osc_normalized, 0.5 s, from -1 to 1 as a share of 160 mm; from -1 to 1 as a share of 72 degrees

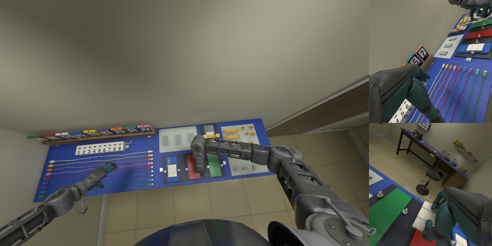R 226 -110 84, -1 0 -100, -100 4 0, 18, tips 17 24 107, 17 68 108, 6 45 63, -10 42 56. L 252 414 155, 0 0 -100, -82 57 0, 96, tips 15 12 123, 21 -106 124, 4 -106 125, -13 -107 122. Base. Head -9 69. Camera 215 -8 908, 36 -5 -93, -15 -99 0

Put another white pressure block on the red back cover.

[-0.025, 0.194, -0.262, 0.000, 0.000, 0.000, 0.94, -0.013, -0.003, 0.001, 0.000, 0.000, 0.000, 0.000, 0.000, -0.006, 0.000, 0.006, -0.006, 0.000, 0.000, 0.000, 0.000, 0.000, 0.000, -1.00, 0.000, 0.000, 0.000, 0.000, 0.000, 0.000, 0.000, 0.000, 0.000, 0.000, 0.000, 0.000, 0.000, 0.000, 0.000, 0.000, 0.000]
